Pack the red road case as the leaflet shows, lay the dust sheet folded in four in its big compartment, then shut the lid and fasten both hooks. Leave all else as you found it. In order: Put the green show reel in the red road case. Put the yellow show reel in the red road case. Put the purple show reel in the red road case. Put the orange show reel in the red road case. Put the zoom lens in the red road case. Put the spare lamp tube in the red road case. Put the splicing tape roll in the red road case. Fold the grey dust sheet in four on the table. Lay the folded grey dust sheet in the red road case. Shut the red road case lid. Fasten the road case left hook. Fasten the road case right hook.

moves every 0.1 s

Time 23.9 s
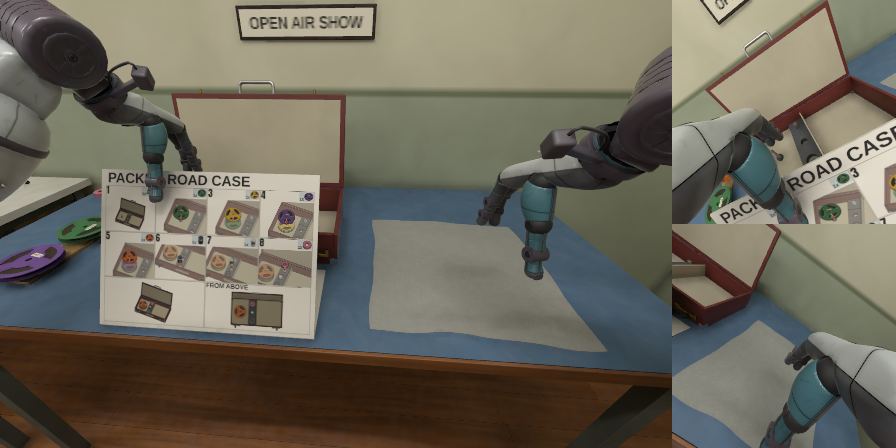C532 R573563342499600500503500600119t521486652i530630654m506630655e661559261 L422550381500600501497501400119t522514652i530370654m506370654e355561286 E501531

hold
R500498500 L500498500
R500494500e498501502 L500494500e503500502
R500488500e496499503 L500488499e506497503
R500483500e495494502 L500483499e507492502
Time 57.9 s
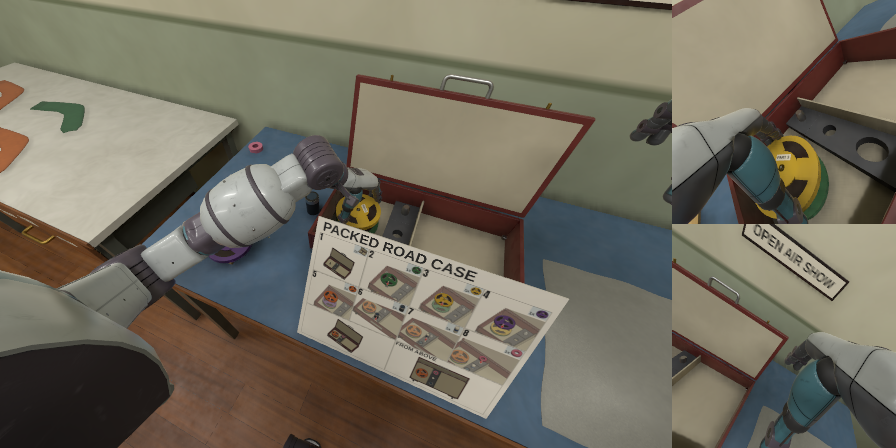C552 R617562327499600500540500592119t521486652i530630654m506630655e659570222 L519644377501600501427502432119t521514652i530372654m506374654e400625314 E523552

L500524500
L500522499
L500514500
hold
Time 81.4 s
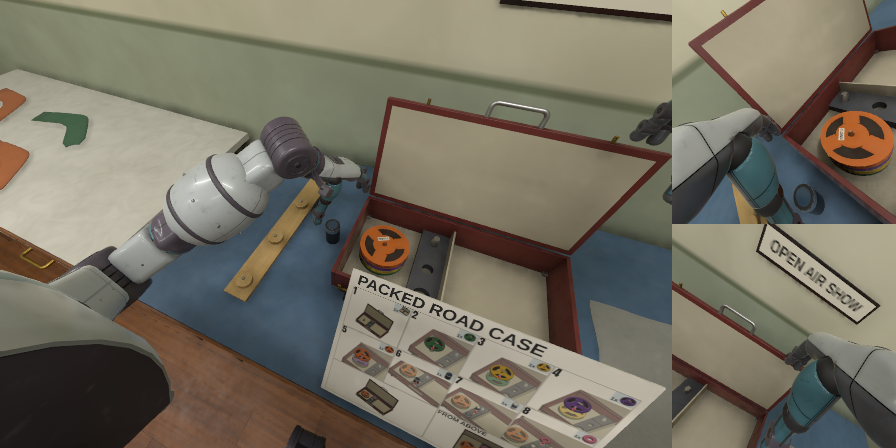C552 R617562328499600500540500592119t521486652i530630654m506630655e658571223 L507629371501600503427503432119t521524646i530360647m505360648e390621311 E523552

hold
L494503502496500497500t500497502i500503502m500503502
L487506503491500493500t500494504i500507504m500506504
L481512505488500490500t500490506i500510506m500509506
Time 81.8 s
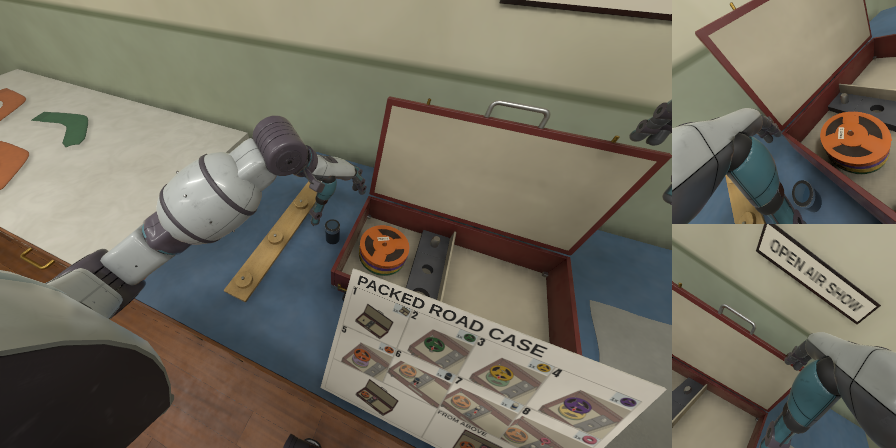C552 R617562327499600500540500592119t521486652i530630654m506630655e658570222 L504630371507600495427501432119t521521649i530364650m505364651e388621309 E523552

L479517505487500488500t500489505i500511505m500511504
L478520505486499488500t500488504i500511504m500511503
L479520505486499488500t500489502i500511502m500511501
L483517505488499490500t500492501i500508501m500510500
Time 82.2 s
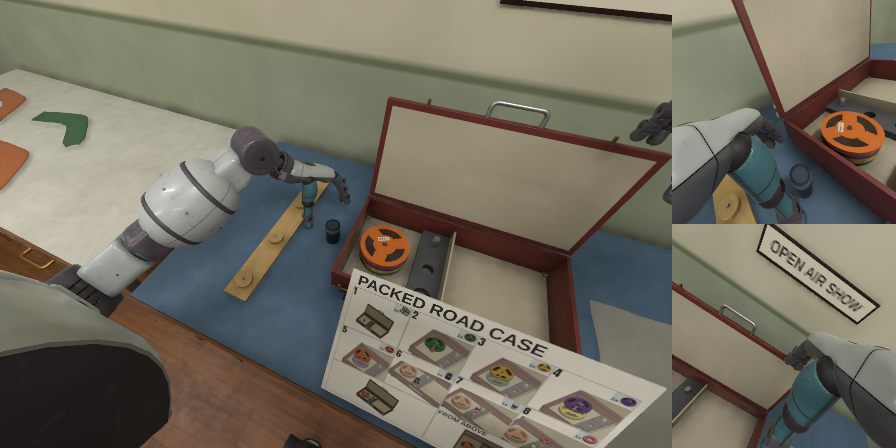C552 R617562327499600500540500592119t521486652i530630654m506630655e659571222 L496638372523594476427501432108t521506654i530378655m505377655e380621300 E523552

L488514503491500492500i500508500m500511500
L494508501495500496500t500497500i500508500m500511500
L498503501t500495500i500510500m500511500
Lt500492500i500511500m500511500
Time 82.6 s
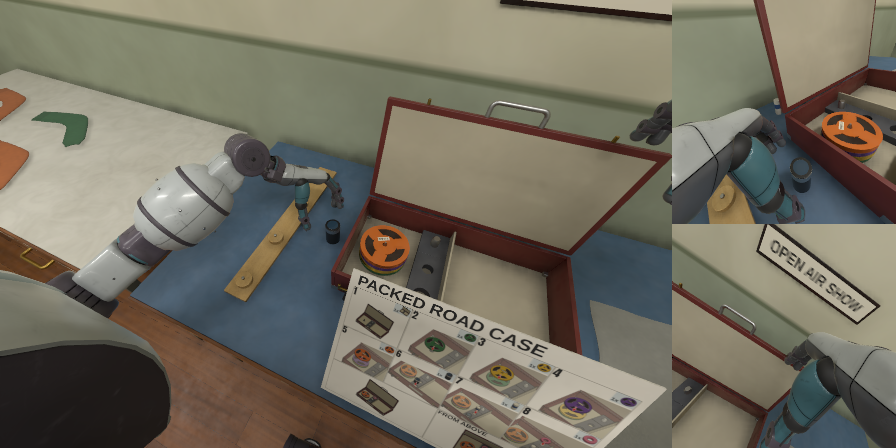C552 R617562328499600500540500592119t521486652i530630654m506630655e659570222 L494640373528591470427500431090t521501654i530389655m505391655e379622297 E523552

Lt500490500i500511500m500511500
Lt500490500i500510500m500505500
Lt500490500i500504500m500505500
Lt500490500i500504500m500503500
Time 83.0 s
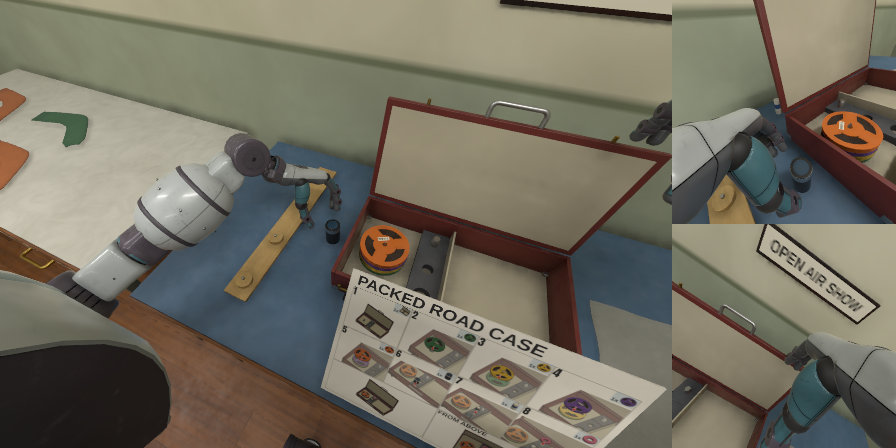C552 R617562328499600500540500592119t521486652i530630654m506630655e659570222 L494640373528591470427500431069t521489654i530399655m506399655e379622297 E523552

Lt500498500i500503500
Lt501487499i500512499m500507499
Lt500500499i500501500m500501500
L505502496t500500499i500499500
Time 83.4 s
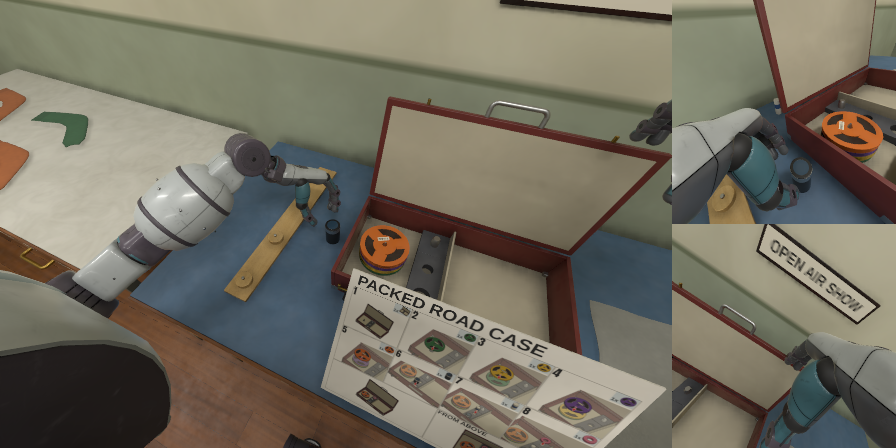C552 R617562328499600500540500592119t521486652i530630654m506630655e659570222 L494640373528591470427500431056t522481653i530406655m506404654e379622297 E523552

L514504489t500502500i500495500
L518509485
L516515488
L510519492
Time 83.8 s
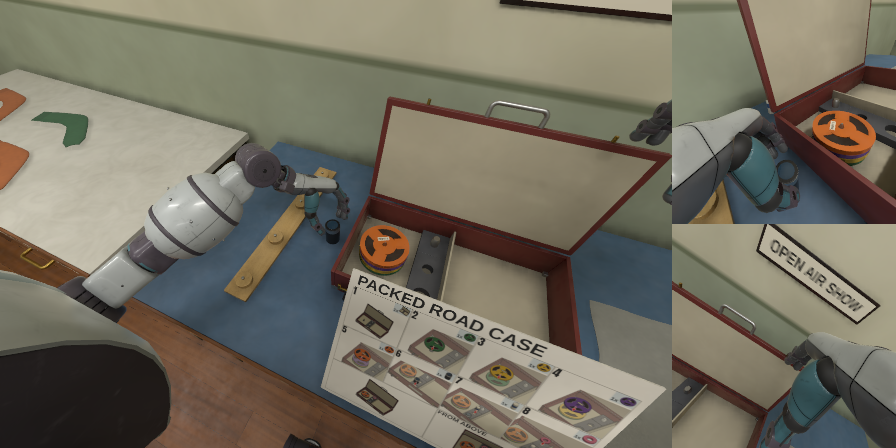C552 R617562328499600500540500592119t521486652i530630654m506630655e658570222 L500645368528591470427500431060t522482653i530402654m506402655e381625296 E523552

L504521497
L500517500
hold
L500502500
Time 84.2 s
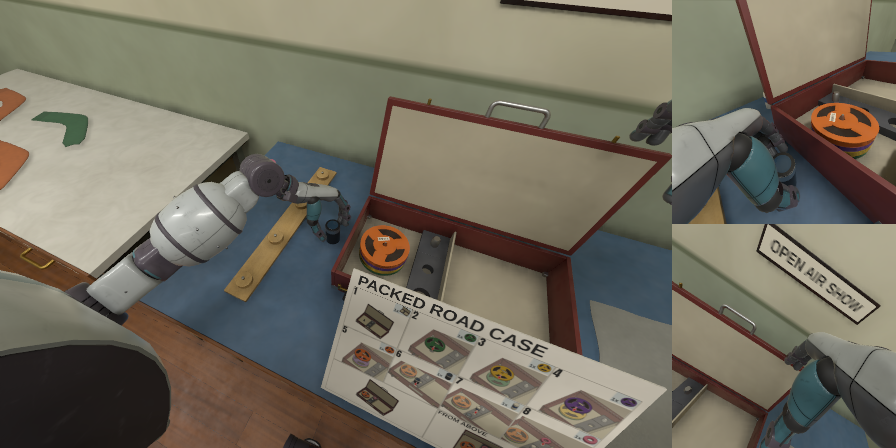C552 R617562327499600500540500592119t521486652i530630654m506630655e659570222 L501651368528591470427500432060t522482653i530402654m506402655e382627293 E523552

hold
hold
Lt500496500i500503500m500504500
Lt500492500i500507500m500507500
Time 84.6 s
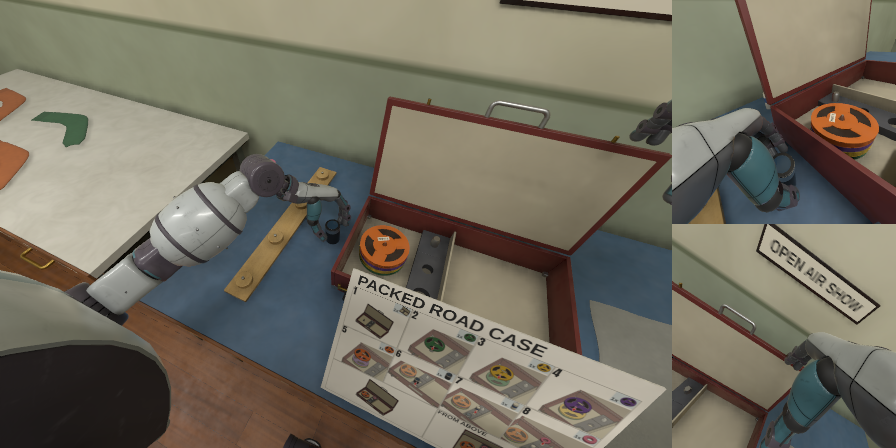C552 R617562328499600500540500592119t521486652i530630654m506630655e659570222 L501651367528591470427500431056t522480653i530404654m506404655e382627293 E523552

Lt500489500i500510500m500510500
Lt500489500i500511500m500511500
Lt500490500i500511500m500510500
Lt499504500i500505500m500505500
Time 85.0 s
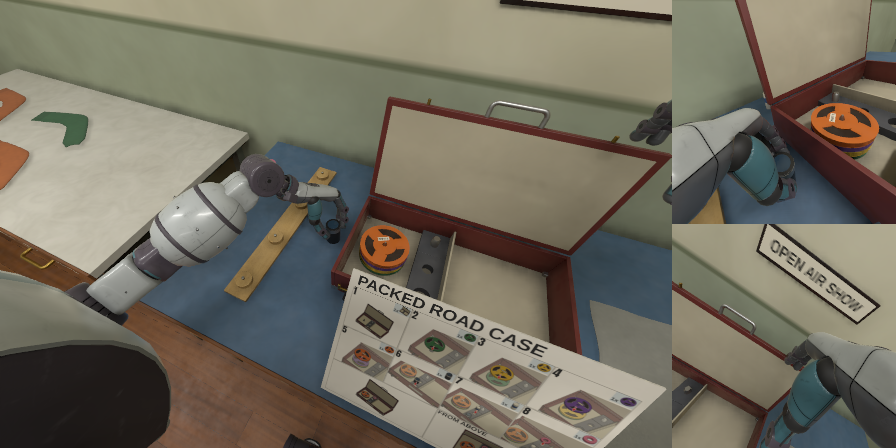C552 R617562328499600500540500592119t521486652i530630654m506630655e659570222 L501650368528591470427500431036t522471654i530415655m505415655e382627294 E523552

Lt500496499i500503499m500502499
Lt501481495i500510497m501506497
Lt503466490i500517494m501509496
Lt503464489i500520494m501511496
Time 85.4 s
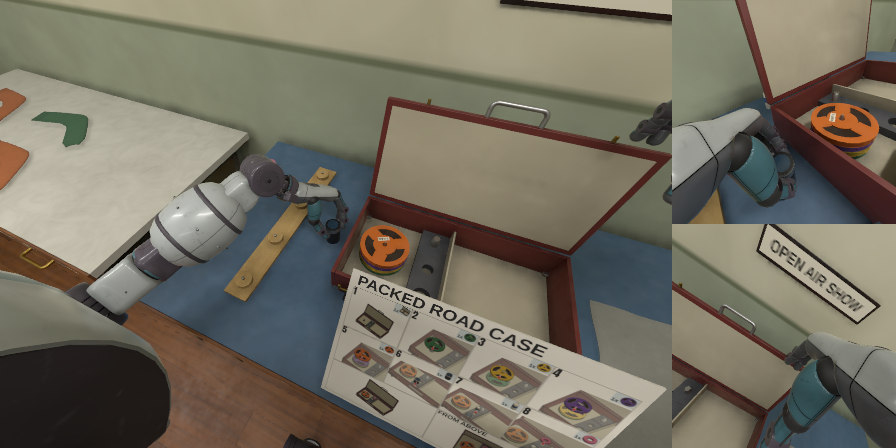C552 R617562327499600500540500592119t521486652i530630654m506630655e659570222 L501651367528591470427500431033t522470653i530417654m506415654e382627293 E523552

L500497500t503465489i500521494m500513496
L500491500t503471492i499517495m500511497
L499483500500501500500t502476494i499514496m500510497
L497476500499502500500t502478494m501509497
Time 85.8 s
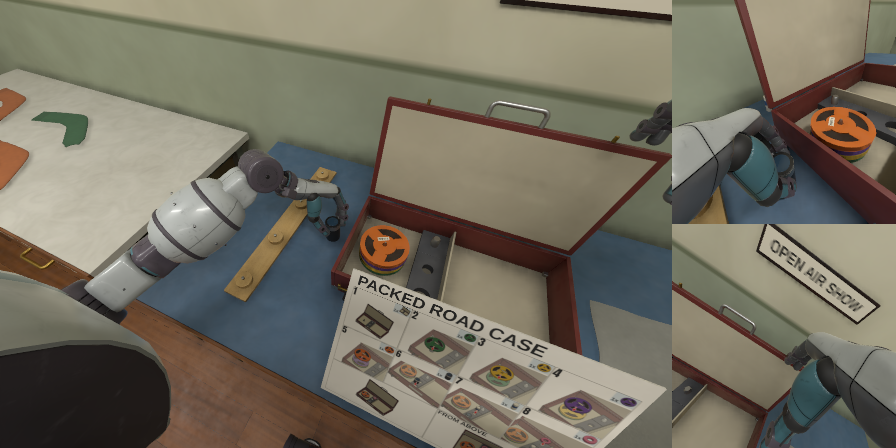C552 R617562327499600500540500592119t521486652i530630654m506630655e659570222 L500646367527591470427500432033t522470653i530416654m505415655e382626295 E523552

L492468497497504499500t502477494e495490510
L486460493495506499500t503475493i500515496m501510497
L492459485494507499500t503473492i499517495m500511496
L510464476493507499500t503472492
